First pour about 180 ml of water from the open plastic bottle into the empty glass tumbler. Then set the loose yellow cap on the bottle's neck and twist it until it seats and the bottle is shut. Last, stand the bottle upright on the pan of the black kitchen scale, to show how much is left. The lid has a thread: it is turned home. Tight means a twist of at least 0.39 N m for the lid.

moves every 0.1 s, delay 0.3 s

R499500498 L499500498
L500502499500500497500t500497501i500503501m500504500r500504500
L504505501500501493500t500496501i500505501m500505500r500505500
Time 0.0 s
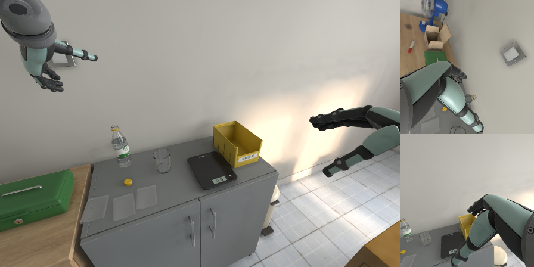C530 R559544317437567541522465591096t515488623i521606624m504606625r487607622e635565225 L420518362515550585590458508096t515512623i521394624m504394625r487393622e375506272

L511512505500502486500t500495501m500505500r500505500
L518518509499503478500t500496501i500504500m500504500r500504500
L526523510498503468500t500495501i500502500m500501500r500502500
L533526510497502459500t500490502i500505501m500502500
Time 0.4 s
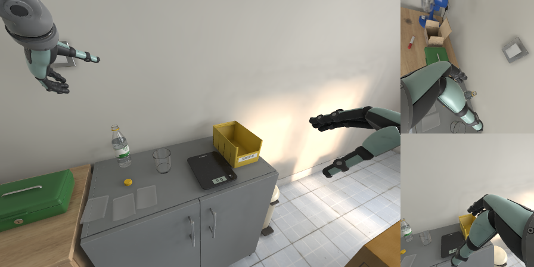C530 R559544317437567541522465591096t515488623i521606624m504606625r487607622e635565225 L424521365525547585583444507093t515507624i521399625m504399625r488398622e374509274

L536524508495501454500t500499500i500499500m500501500
L536519504492499451500t500502499i500499500
L533513500490497451500
L529507498488497451500
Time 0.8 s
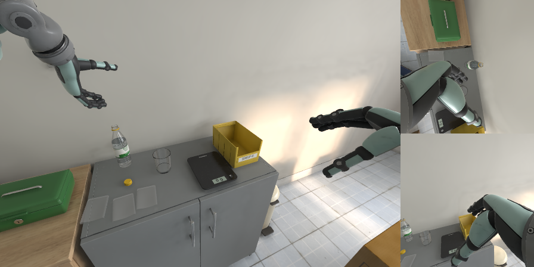C530 R559544317437567541522465591096t515488623i521606624m504606625r487607622e635565225 L438530369548531582544410508084t515501626i521403626m504401625r488400622e371525281

L524503496486496451500
L518499496483495452500e502537504
L512496496482495453500e504535501
L507494497481495454500e506538499
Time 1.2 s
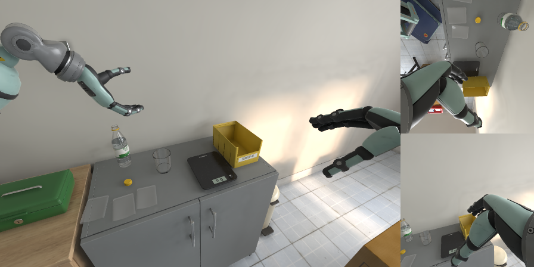C530 R559544317437567541522465591096t515488623i521606624m504606625r487607622e635565225 L452533371557505582472407525090t515505624i521401626m504401625r488400622e371548286

L501492497480496454500e510540499
L494494499479496455500
L487495501478496455500
L482497502477496455500
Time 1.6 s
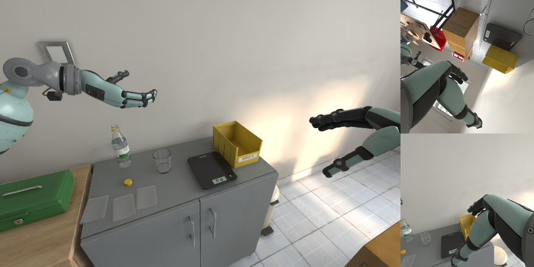C530 R559544317437567541522465591096t515488623i521606624m504606625r487607622e635565225 L455530371546491588415467542090t515505624i521401626m504401625r488400622e374570285

L477500504477496456500
L472504505477497456500
L467510507477497455500
L463516509477497456500
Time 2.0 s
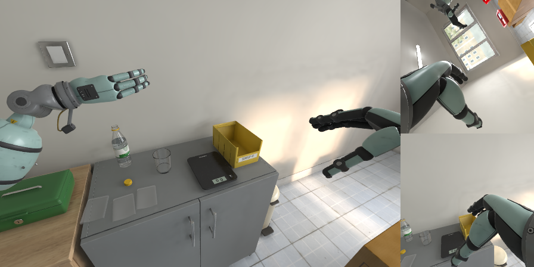C530 R559544317437567540522465591096t515488623i521606624m504606625r487607622e635565225 L446530373536496593415541535090t515505624i521401626m504401625r488400622e380589280

L461521511478497456500
L461527512478497457500
L463533512479497459500
L466536511481496461500
